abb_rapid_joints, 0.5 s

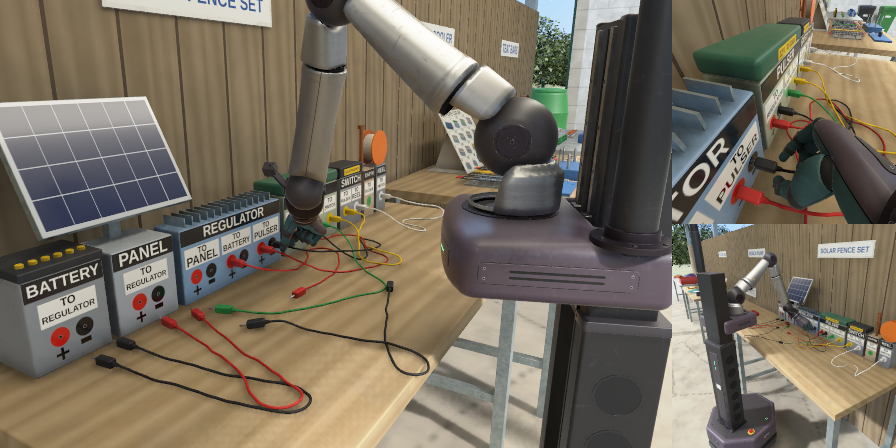R joints 11 53 -12 111 68 -33 34, 495 -291 57, 53 -20 -82, -35 -94 0, 9, tips 12 31 123, 15 66 125, 6 44 65, -10 42 58, -22 41 53. Torso joints 742. Base. Camera 174 799 425, 18 -94 -27, -98 -19 0
MoveAbsJ [11.2,52.8,-12.0,111.1,67.9,-32.7,33.7], vmax, fine, tool0;
g_MoveTo 8.7;
Set_thumb [11.5,31.2,123.0];
Set_index [15.1,66.1,125.4];
Set_middle [6.3,43.6,64.7];
Set_ring [-10.2,42.4,58.2];
Set_little [-21.9,40.7,53.1];
Set_torso [742.4];
Set_base [0.0,0.0,0.0];

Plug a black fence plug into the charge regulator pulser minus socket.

MoveAbsJ [12.0,52.5,-11.5,113.2,62.7,-33.5,38.2], vmax, fine, tool0;
g_MoveTo 10.4;
Set_thumb [15.0,28.4,124.5];
Set_index [15.1,65.9,125.3];
Set_middle [6.4,42.8,71.2];
Set_ring [-10.1,39.8,65.7];
Set_little [-20.8,38.3,57.8];
